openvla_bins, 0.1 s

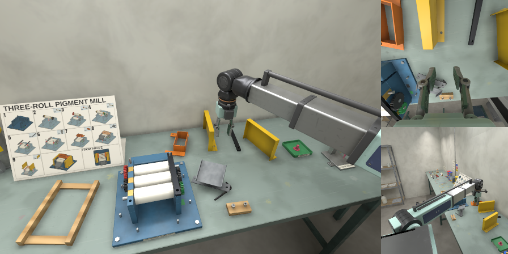R 136 21 832, -1 82 58, 99 -7 11, 40. Base. Camera 648, 1 -81 -58

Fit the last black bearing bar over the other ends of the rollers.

140 124 142 128 129 129 105 128 128 128
